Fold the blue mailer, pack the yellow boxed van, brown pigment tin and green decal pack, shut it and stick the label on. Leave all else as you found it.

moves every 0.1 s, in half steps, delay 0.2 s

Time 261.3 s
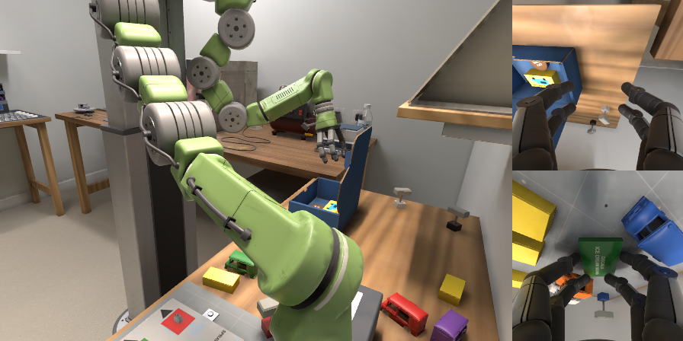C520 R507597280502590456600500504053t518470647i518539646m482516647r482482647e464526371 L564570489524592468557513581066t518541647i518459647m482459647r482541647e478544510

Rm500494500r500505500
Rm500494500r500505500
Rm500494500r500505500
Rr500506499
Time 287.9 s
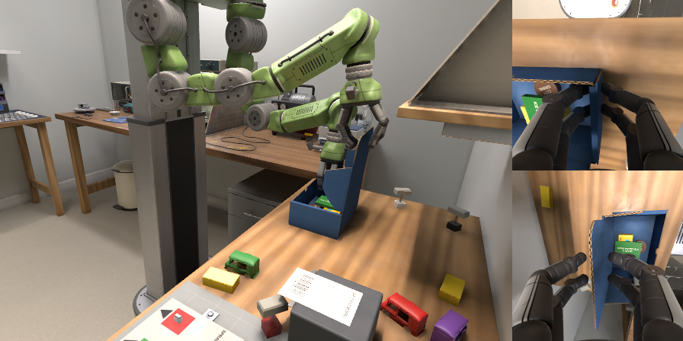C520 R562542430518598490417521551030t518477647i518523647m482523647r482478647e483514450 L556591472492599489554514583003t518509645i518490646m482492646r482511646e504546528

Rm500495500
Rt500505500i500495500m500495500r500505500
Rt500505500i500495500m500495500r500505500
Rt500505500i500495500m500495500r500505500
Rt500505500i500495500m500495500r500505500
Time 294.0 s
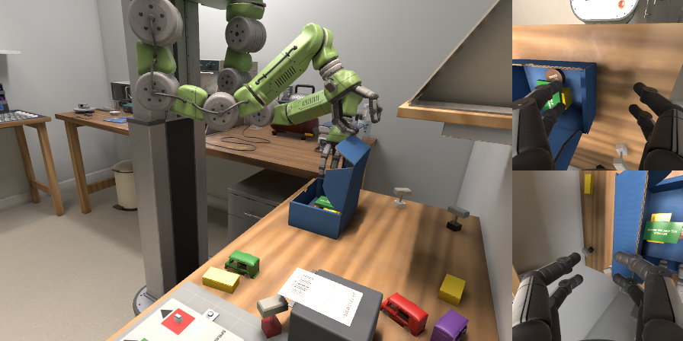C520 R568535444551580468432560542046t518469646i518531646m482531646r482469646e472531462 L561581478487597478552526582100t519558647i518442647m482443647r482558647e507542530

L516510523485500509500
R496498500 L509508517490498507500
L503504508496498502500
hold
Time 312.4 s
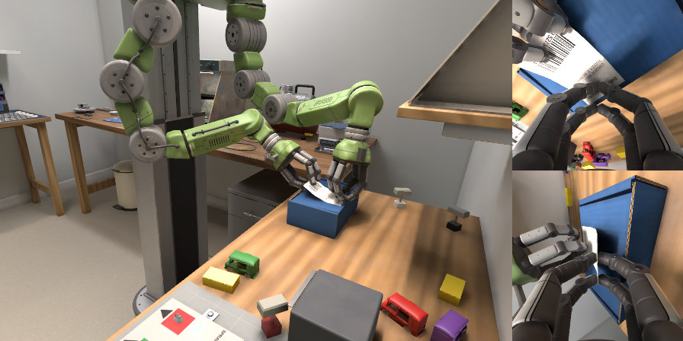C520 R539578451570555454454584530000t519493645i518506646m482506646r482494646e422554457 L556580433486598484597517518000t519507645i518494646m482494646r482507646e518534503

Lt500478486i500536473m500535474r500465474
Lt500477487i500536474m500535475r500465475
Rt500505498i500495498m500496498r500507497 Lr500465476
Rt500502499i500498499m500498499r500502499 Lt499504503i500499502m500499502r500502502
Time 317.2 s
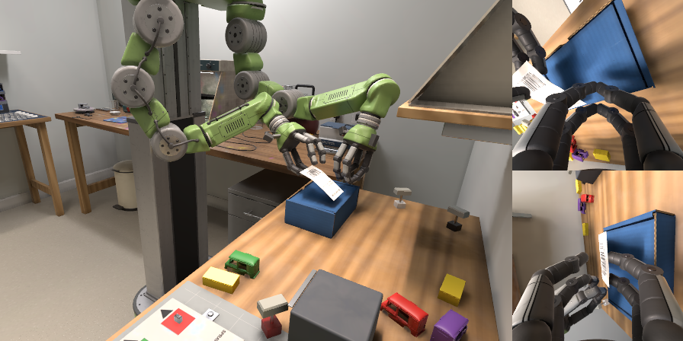C520 R538564446553551432461586534024t519480646i518520646m482520647r482480646e435554461 L562573449467592480584538539000t518504644i518494646m482495646r482505646e524531510

Lt500502500
R498500498i500499500 L496498500500500500500
L496498498m500503499
Lt500490495i500516491m500516491r500484491
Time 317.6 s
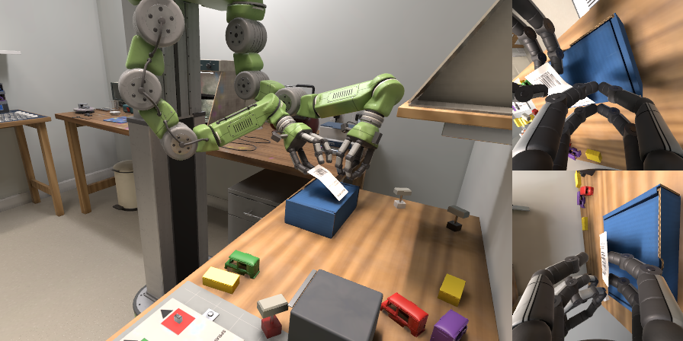C520 R542565450552551432461586534024t519480646i518520647m482520647r482480646e441553463 L563571453463590479579543544000t518508644i518494646m482493646r482506646e527530512

Lt500481489i500528481m500529481r500471480
Lt500480488i500530479m500531478r500469478
Lt500487493i500521487m500522487r500478486
R496498500 Lt500494497i500511494m500512493r500488493
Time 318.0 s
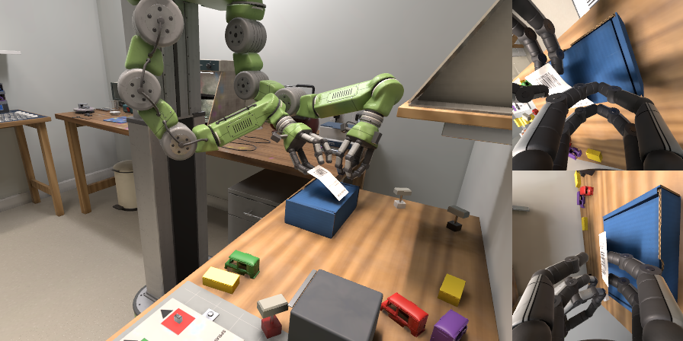C520 R542565449553551432461586534024t519480646i518520647m482520647r482480646e441553463 L563571453463591479579543544000t518506643i518496644m482495644r482505644e527530512

Lt500502500i500501499m500502499r500498499
Lt500504501i500498501m500499500r500501500
Ri500501500 Lm500499500
hold
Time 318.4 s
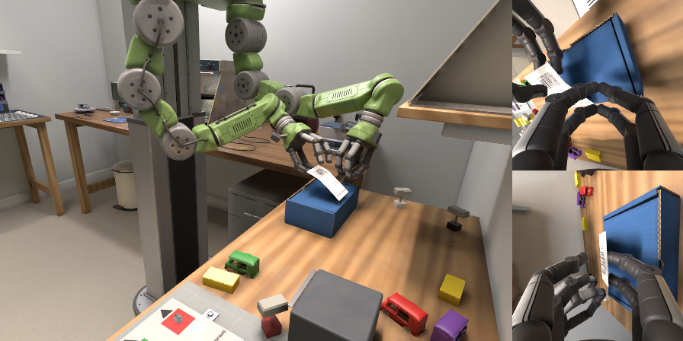C520 R542565449553551432461586534024t519480646i518520647m482520647r482480646e441553463 L563571453463591479579542544000t518508644i518495645m482493644r482506645e527530512

Lt500489495i500516491m500515491r500485491
Lt500479489i500529481m500528481r500472481
Ri500500499 Lt500477486i500531477m500531477r500469477
Lt500484491i500524485m500523485r500477485
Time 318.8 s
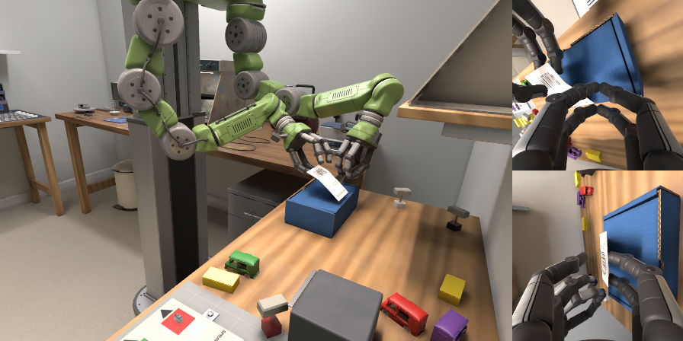C520 R542565449553551432461586534024t519480646i518520647m482520647r482480646e441553463 L563571453463591479579542544000t518507643i518496644m482494643r482505643e527530512

Lt500491495i500515491m500513492r500486492
Lt500498499i500505498m500504498r500496498
Lt500504501i500497501m500497502r500503502
Lm500498502
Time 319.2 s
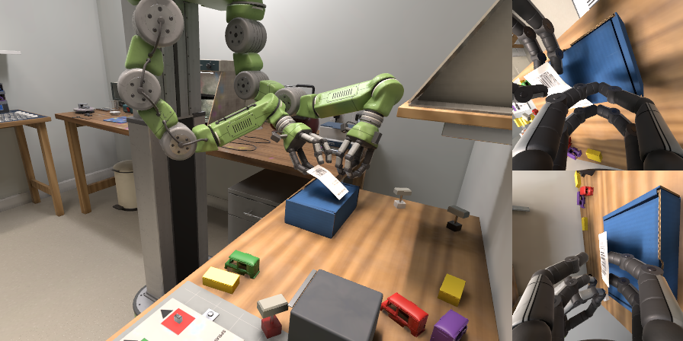C520 R542565449553551432461586534024t519480646i518520646m482520647r482480646e441553463 L563571453463591479579542544000t518507643i518496644m482494643r482505643e527530512

Ri500500501 Li500498501
Lt500491496i500513493m500515493r500486493
Lt500480489i500527482m500529482r500472482
Ri500499500 Lt500477486i500531477m500533476r500468476
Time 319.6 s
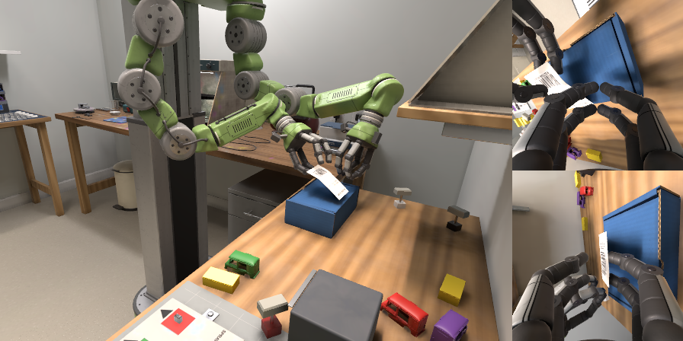C520 R542565449553551432461586534024t519480646i518521646m482520647r482480646e441553463 L563571453463591479579542544000t518510644i518494645m482492644r482507644e527530512

Lt500484491i500523485m500524484r500476484
Lt500492496i500514493m500515492r500485492
Lt500499499i500504498m500505498r500494498
Lt500504501i500497502m500497501r500502501
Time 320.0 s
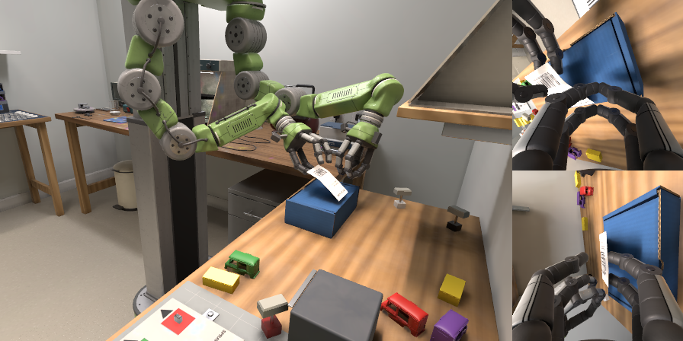C520 R542565449553551432461586534024t519480646i518520647m482520647r482480646e441553463 L563571453463591479579542544000t518507643i518497643m482495643r482505643e527530512

Li500497502m500498501r500502501
Lt500502501
Lt500490496i500513493m500513493r500487493
Lt500480490i500527482m500527483r500473483
Lt500477486i500531477m500531477r500469477
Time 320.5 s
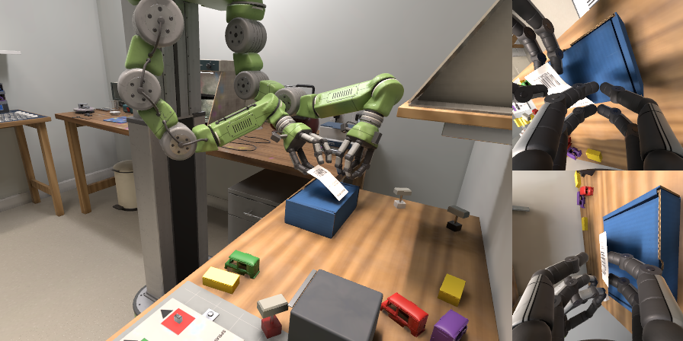C520 R542565449553551432461586534024t519480646i518520647m482520647r482480646e441553463 L563571453463591479579542544001t518510644i518494645m482492644r482507644e527530512

Lt500481488i500527480m500528480r500473480
Lt500488493i500519488m500519488r500481488
Lt500495497i500510495m500510495r500490495
Lt500502501i500500501m500501501r500499501
Lt500505502i500496502m500498502r500503502
Lt500504501
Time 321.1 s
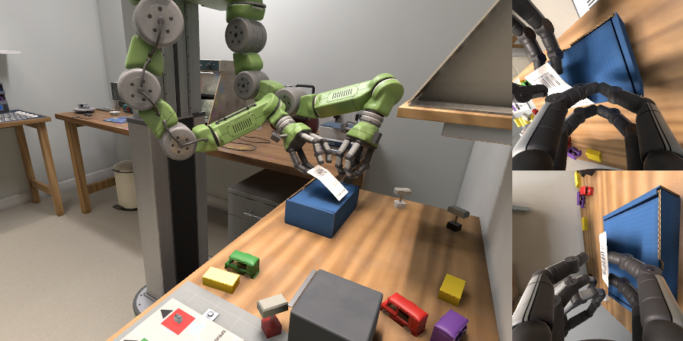C520 R542565449553551432461586534024t519480646i518520647m482520647r482480646e441553463 L563571453463591479579542544000t518507643i518496644m482494643r482505643e527530512

Lt500499499i500502498m500504498r500496498
Lt500486493i500519489m500520489r500480489
Re500502500 Lt500476487i500531478m500531478r500469478e500486500
Ri500500499e502504500 Lt500480489i500526482m500528481r500472480e498474502
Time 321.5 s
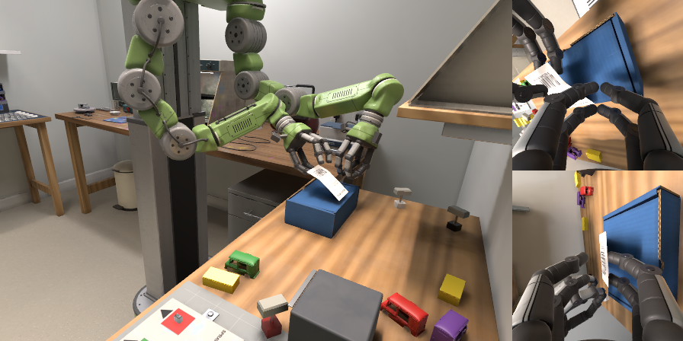C520 R542565449553551432461586534024t519480646i518520647m482520647r482480646e441553463 L563571453463591479579542544000t518510643i518495644m482493644r482506644e527530512

Lt500488494i500518490m500519489r500481489
Lt500495497i500509496m500509495r500491495
Lt500502501i500499502m500500501r500500501
R498506500 L496498500t500504501i500496502m500497502r500502502
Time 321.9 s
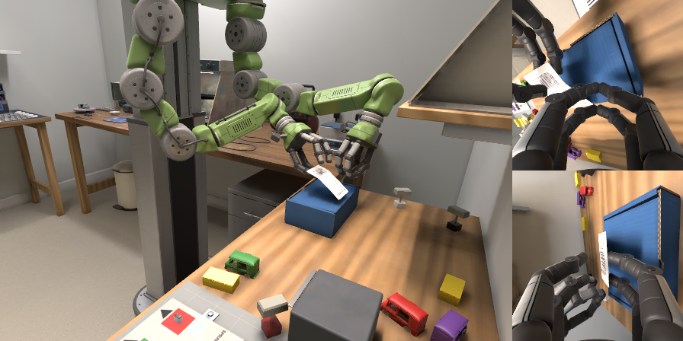C520 R542565450553551432461586534024t519480646i518520646m482520647r482480646e441554463 L563571453463591479579542544000t518507643i518496643m482495643r482505643e526526513

R496518498500496500500i500500501 L492498499500496500500m500498501
R492524499 L490498495t500497498i500505497m500507496r500493496
R488524503 L487500489t500485492i500521486m500523486r500478486
R490522507 L485500481t500476486i500532476m500532477r500468476
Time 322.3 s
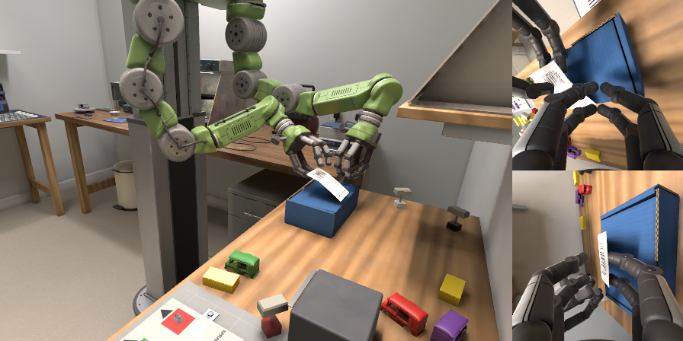C520 R542568449554551433460586533024t519480646i518520646m482520647r482480646e440554463 L563571453463591479578543545001t518511644i518493645m482492644r482507645e526527513

R490522507 L480502475t500481490i500525483m500527482r500473482
R490522505 L476506470t500489495i500517491m500517490r500482490
R492522505 L469510462t500496498i500508497m500508496r500492496
R494518502 L465516462t500503501i500498501m500499501r500501501
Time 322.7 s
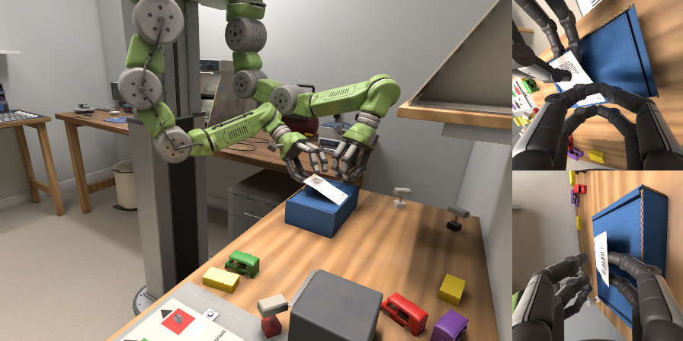C520 R540573450554551433461586533024t519480646i518520647m482520647r482480646e437555462 L559572448463591479578542545000t518506642i518497643m482495642r482505642e524528511

R496510500 L465520466t500504502i500496502m500498502r500502502
R500504502 L470524474t500503501
R498498502 L498498502500500500500t500495498i500507497m500507497r500493497
Lt500484492i500523487m500522487r500477486
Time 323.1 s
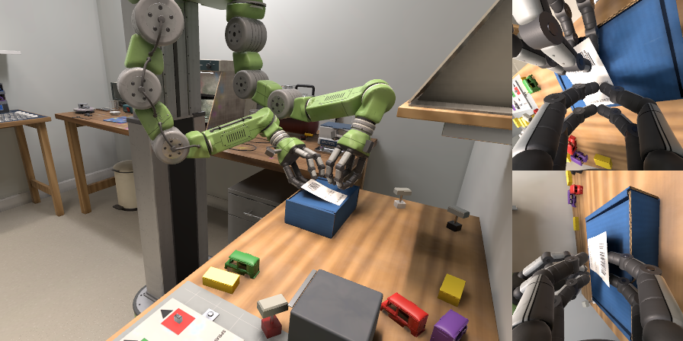C520 R539576450554551433460586533024t519480646i518520647m482520647r482480646e436556461 L554575442464591479578542546000t518510644i518494645m482492644r482507644e522531508

Lt500476486i500533476m500532476r500468475
Lt500478487i500530478m500530478r500470477
Lt500480487i500529478m500529479r500471478
Lt500484489i500525482m500524483r500476483
Ri500500499 Lt500490494i500517490m500517490r500484490
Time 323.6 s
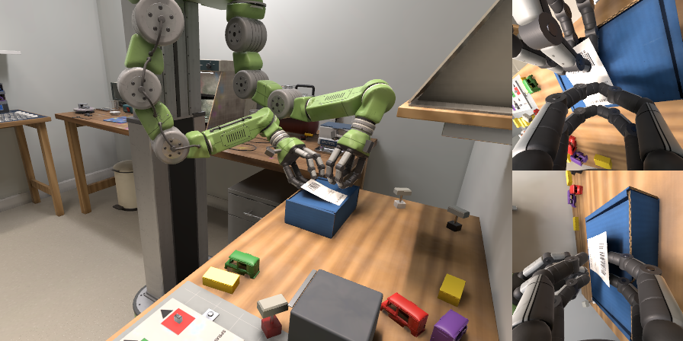C520 R539576450554551433461586533024t519480646i518520647m482520647r482480646e435556461 L554575442463591479578542546000t518506643i518497643m482495642r482504642e522531508

Re502502500 Lt500497498i500507496m500508496r500492496e500482500
Re502504500 Lt500504502i500497502m500499502r500501502e498468502
R498500500i500501500e502504500 Lt500505501i500495502m500497502r500502502e498464502
Lt500504501
Lt500493497i500509495m500510495r500490494
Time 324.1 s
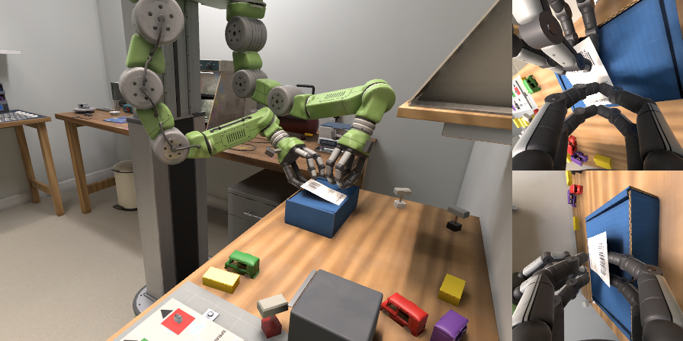C520 R539576451554551433461586533024t519480646i518520646m482520647r482480646e436556461 L554575442463591479578542546000t518508643i518496644m482494643r482506643e522527509

Ri500500501 L500498500t500481491i500525484m500525485r500475484
Lt500475487i500532477m500532477r500468477
Lt500483491i500524485m500525484r500475484
Lt500490495i500516492m500516491r500484491
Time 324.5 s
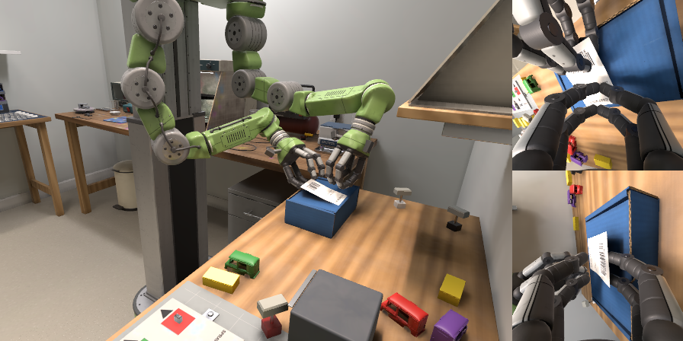C520 R539576450554551433461586533024t519480646i518520646m482520647r482480646e436556461 L554575442463591479578542546000t518507642i518497643m482494643r482505643e522525509

Lt500498498i500507497m500506497r500494497
Lt500504502i500497502m500497502r500503502
Lt500504502
hold
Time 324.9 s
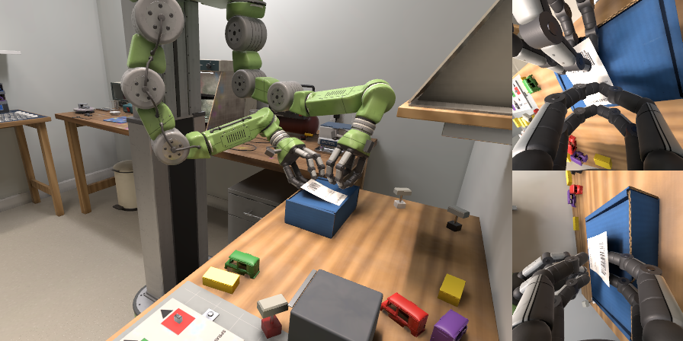C520 R539576450554551433461586533024t519480646i518520647m482520647r482480646e436556461 L554575442463591479578542546000t518508643i518496644m482494643r482505643e522525509

Lt500492496i500512494m500513494r500487494
Lt500480489i500526483m500527483r500473483
Lt500477486i500531477m500533477r500467477
Lt500483491i500523485m500525484r500475484
Lt500491495i500514492m500516491r500484491
